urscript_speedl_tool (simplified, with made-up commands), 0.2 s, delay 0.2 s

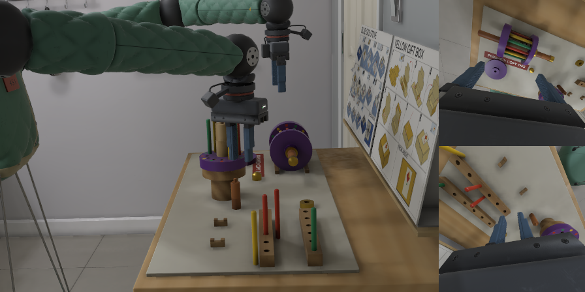R 28 340 1207, 0 100 0, -86 0 51, 25. L 153 267 1654, 0 100 0, 4 0 -100, 110. Camera 509, -1 26 97, 100 5 0

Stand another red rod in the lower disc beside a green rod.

right: speedl(in_tool([0.065, -0.166, 0.049, 0.05, 0.01, -0.14]), a=5)
right: rq_move(197)
left: speedl(in_tool([0.000, -0.001, 0.000, 0.00, 0.00, 0.00]), a=5)
left: rq_move(0)
